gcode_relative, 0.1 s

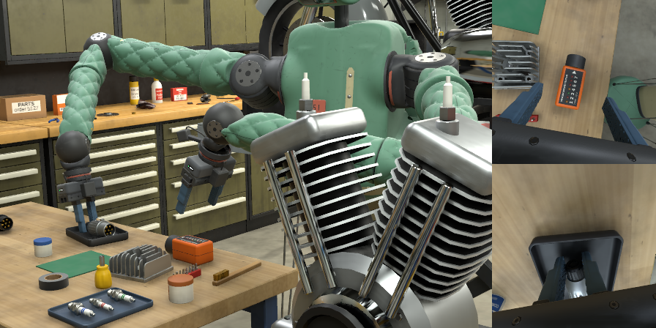R 484 -553 22, 8 21 -97, -94 34 0, 23. L 586 -168 137, -16 -44 -89, -95 32 1, 85. Camera 1997 638 517, -89 -43 -18, -43 90 -3

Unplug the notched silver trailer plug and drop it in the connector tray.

T1 G91 G1 X0.0 Y0.0 Z0.0 A-0.2 B-0.2 C0.0 S0.0
